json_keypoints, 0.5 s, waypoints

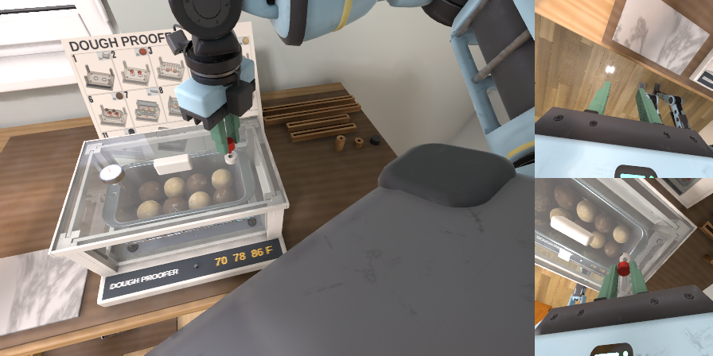R 449 -165 220, 1 1 -100, 39 -92 0, 21. L 432 409 213, 9 -2 -100, -17 -99 0, 45. Base. Head -36 52. Camera 165 -44 506, 50 -36 -79, -58 -81 0
{"right": {"points": [447.6, -165.5, 339.6, 440.7, -146.0, 219.7, 456.7, -183.4, 219.6]}, "left": {"points": [421.4, 411.4, 332.7, 426.2, 377.1, 213.3, 437.3, 440.9, 213.0]}, "base": [0.0, 0.0, 0.000], "head": [-0.622, 0.912]}

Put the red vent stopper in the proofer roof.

{"right": {"points": [449.9, -165.7, 332.9, 443.2, -148.7, 212.9, 457.4, -182.6, 213.0]}, "left": {"points": [421.3, 411.7, 332.4, 426.2, 377.4, 213.1, 437.3, 441.2, 212.8]}, "base": [0.4, 0.1, 0.000], "head": [-0.620, 0.912]}
